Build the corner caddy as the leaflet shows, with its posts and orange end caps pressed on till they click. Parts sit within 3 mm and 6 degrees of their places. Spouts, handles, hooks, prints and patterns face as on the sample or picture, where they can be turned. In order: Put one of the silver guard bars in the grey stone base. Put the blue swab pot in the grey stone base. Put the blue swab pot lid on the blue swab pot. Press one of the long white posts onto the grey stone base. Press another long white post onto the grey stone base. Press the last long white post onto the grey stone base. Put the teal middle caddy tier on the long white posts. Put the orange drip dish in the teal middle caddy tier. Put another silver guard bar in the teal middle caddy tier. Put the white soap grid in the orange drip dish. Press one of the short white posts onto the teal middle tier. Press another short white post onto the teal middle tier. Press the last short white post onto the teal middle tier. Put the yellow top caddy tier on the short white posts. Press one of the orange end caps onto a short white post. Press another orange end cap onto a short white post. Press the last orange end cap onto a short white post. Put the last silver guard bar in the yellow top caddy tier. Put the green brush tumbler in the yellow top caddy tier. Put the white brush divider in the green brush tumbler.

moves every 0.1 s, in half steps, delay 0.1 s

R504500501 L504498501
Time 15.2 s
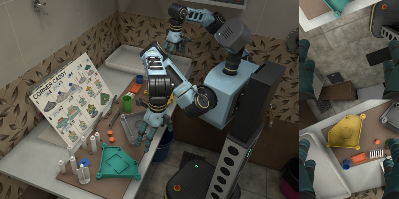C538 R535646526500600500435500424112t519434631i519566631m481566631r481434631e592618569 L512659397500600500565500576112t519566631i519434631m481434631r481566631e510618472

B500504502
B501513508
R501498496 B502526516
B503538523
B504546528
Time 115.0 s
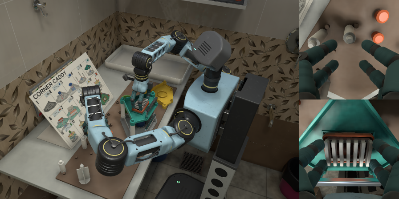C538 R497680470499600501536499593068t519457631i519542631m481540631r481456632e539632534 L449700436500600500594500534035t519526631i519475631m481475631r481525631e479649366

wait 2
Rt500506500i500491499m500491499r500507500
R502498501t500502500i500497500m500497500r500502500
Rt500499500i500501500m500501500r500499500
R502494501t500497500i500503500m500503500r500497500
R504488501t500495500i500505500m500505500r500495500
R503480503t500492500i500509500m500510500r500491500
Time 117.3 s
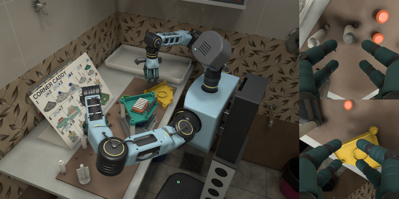C538 R508682523499600500465500593019t519482631i519517631m481518631r481481631e568642566 L449700436500600500594500534035t519526631i519475631m481475631r481525631e479649365

R521580591501462498500t500498501i500502501
R523576587501464498500
R521572580502468501500
R519566571502472501500i500501500
R517560560502476501500m500501500
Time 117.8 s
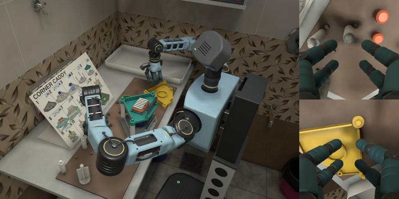C538 R512699542500600499441501581020t519482631i519518631m481517631r481482631e581653573 L449700436500600500594500534035t519526631i519475631m481475631r481525631e479649365

R513548546500480500500
R509536532500486500500
R505520516
hold
R502502501
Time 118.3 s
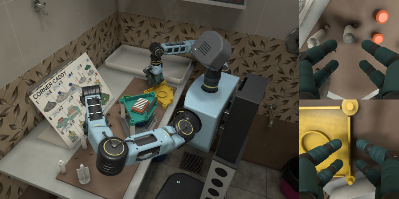C538 R514708551500600499432501573020t519482631i519518631m481518631r481482631e587657574 L449700436500600500594500534035t519526631i519475631m481475631r481525631e479649365

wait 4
R501498498
hold
hold
hold
L502514501
L502528501t500495500i500505500m500505500r500495500
L502536501t500489500i500511500m500511500r500489500
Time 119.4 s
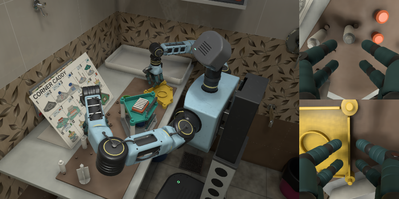C538 R514708551500600499432501573020t519482631i519518631m481518631r481482631e587658574 L449700436500600500594500534035t519526631i519475631m481475631r481525631e479650366

L503534499t500494500i500506500m500506500r500495500
L503526499t500494498i500510497m500510497r500490497
L503518499t500497500i500499500m500503500r500496500
Lt500493498i500510497m500510497r500490497
Lt500485495i500522491m500520492r500480491
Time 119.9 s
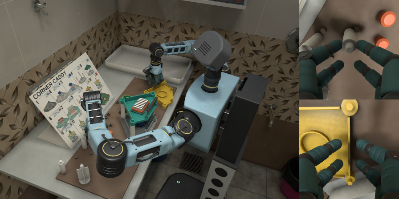C538 R514708551500600499432501573020t519482631i519518631m481518631r481482631e587658574 L449707436500600500594500534018t519517630i519483630m481485629r481515630e479651365

Lt500478489i500535481m500530482r500470482
Lt500480490i500532482m500523486r500477486
Lt500480491i500531484m500519489r500481489
Lt500482492i500528486m500516491r500484491
L503494499t500483493m500515492r500485492
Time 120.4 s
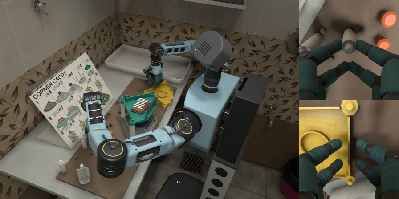C538 R514708551500600499432501573020t519482631i519518631m481518631r481482631e587658574 L449707436500600500594500534015t519515630i519484630m481495626r481505626e479652365

L502486501t500481491i500531483m500518489r500482489
L508468509t500479490i500534481m500521487r500479487
L515448519t500478490
L528430538m500522486r500479486
L539418555i500534480e484458543
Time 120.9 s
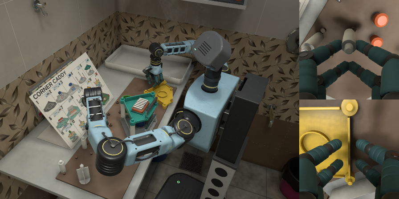C538 R514708551500600499432501573020t519482631i519518631m481518631r481482631e587658574 L451701438500600500594500534015t519515630i519484630m481494627r481505626e478650366

L549410570e482448557
L554408580e482442568
L557408583
L560408587
L560410587
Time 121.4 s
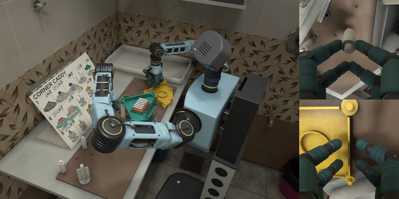C538 R514708551500600499432501573020t519482631i519518631m481518631r481482631e587658574 L461682455500600500594501534015t519515630i519484630m481495627r481505626e475639378

L561416585
L555432576
L548450566e508462566
L535474549e508474549
L523490533
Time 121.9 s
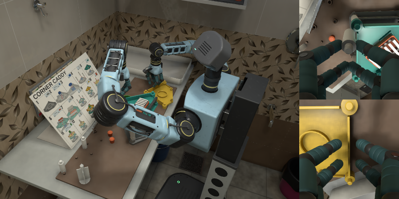C538 R514708551500600499432501573020t519482631i519518631m481518631r481482631e587658574 L473666472500600499594500534015t519515630i519484630m481495627r481505626e475629396

L512500514
hold
hold
hold
hold
hold
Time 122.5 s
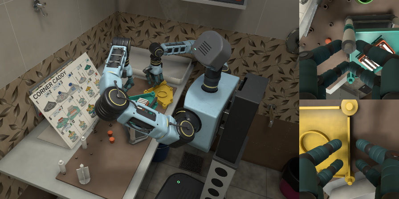C538 R514708551500600499432501573020t519482631i519518631m481518631r481482631e587658574 L475666475500600500594500534015t519515630i519484630m481495627r481505626e475627400

hold
L501498496
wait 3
L501504498499500502500
L503508499
L503512499497500501500
L504516499497500501500
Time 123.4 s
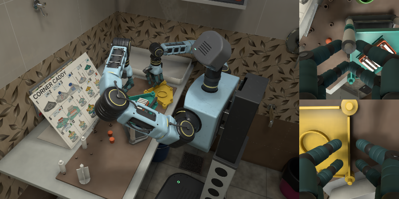C538 R514708551500600499432501573020t519482631i519518631m481518631r481482631e587658574 L475667475499600500594501534015t519515630i519484630m481495627r481505626e475627400

L503518499
L503518499
hold
hold
hold
